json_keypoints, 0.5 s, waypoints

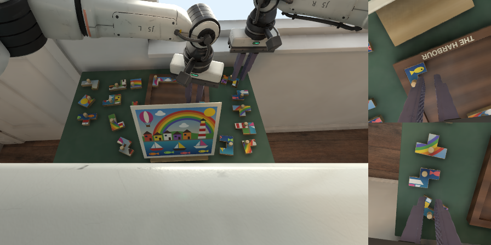R 565 -196 70, 0 0 -100, -2 100 0, 18. L 455 -30 63, 1 1 -100, 26 97 1, 18. Base. Head 0 62. Camera 134 0 522, 47 0 -88, 0 -100 0
{"right": {"points": [564.9, -196.9, 189.6, 565.4, -215.5, 69.5, 564.6, -177.5, 69.6]}, "left": {"points": [453.8, -31.8, 183.3, 459.5, -11.8, 63.6, 449.6, -48.5, 63.1]}, "base": [0.0, 0.0, 0.000], "head": [0.000, 1.083]}

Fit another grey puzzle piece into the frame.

{"right": {"points": [564.9, -196.6, 190.1, 565.4, -215.2, 70.0, 564.6, -177.2, 70.1]}, "left": {"points": [443.3, 101.0, 183.4, 433.6, 123.6, 63.6, 452.1, 80.3, 63.2]}, "base": [0.2, 0.0, -0.001], "head": [-0.002, 1.081]}
